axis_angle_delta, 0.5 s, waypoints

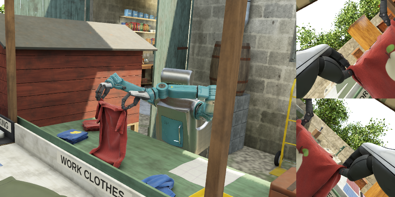R 677 -123 334, 54 24 -80, 73 33 60, 0, tips 15 42 123, 17 57 126, 3 52 124. L 677 111 334, 54 -23 -81, -74 32 -59, 0, tips 16 -42 122, 22 -57 125, 5 -56 124. Base. Camera 1673 1310 718, -68 -70 -20, -73 68 6

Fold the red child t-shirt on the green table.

right position: -5.2 -0.1 -4.9; rotation: -0.31 0.68 0.66 5.2; thumb: 0.3 2.3 -1.1; index: 0.3 -2.0 -0.8; middle: 0.1 -0.4 -0.2
left position: -5.2 0.0 -4.8; rotation: 0.30 0.62 -0.72 4.5; thumb: 0.2 -2.1 -1.0; index: -0.2 1.7 -0.7; middle: 0.0 0.5 -0.2
base: 0.0 0.0 0.0
